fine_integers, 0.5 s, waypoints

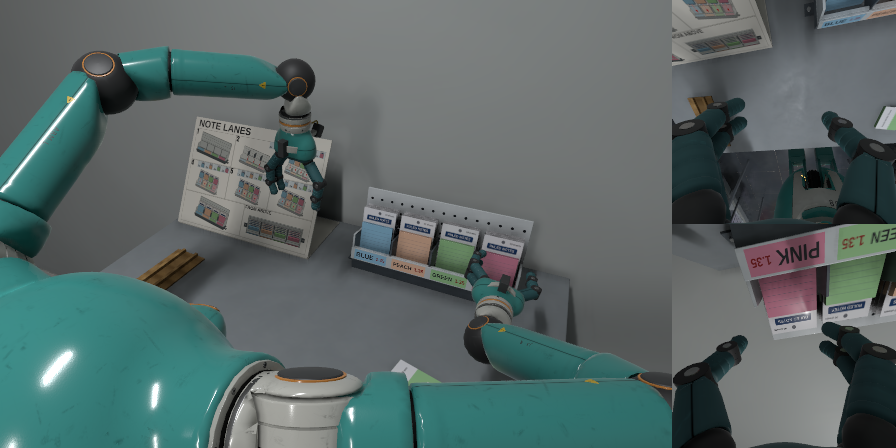R 617 -362 131, 99 0 -11, 1 99 12, 82, tips 0 -50 145, 12 49 147, -12 49 147. L 535 58 244, 4 7 -100, -21 -98 -8, 85, tips 0 52 145, 12 -50 147, -12 -50 147. Base. Camera -161 -363 690, 76 36 -54, 43 -90 -1
61744,-36189,13070,1006,16814,958,8190,0,-5023,14549,1152,4894,14667,-1151,4860,14674,53460,5825,24442,-30493,3184,-435,8507,0,5176,14549,1152,-5043,14661,-1151,-5038,14667,0,0,0

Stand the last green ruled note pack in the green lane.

57520,-41531,14617,992,16793,973,8277,0,-5052,14544,1152,4928,14666,-1151,4895,14673,47120,-6764,19085,-25997,12020,-1800,8572,0,5209,14547,1151,-5079,14660,-1152,-5074,14665,4,2,1
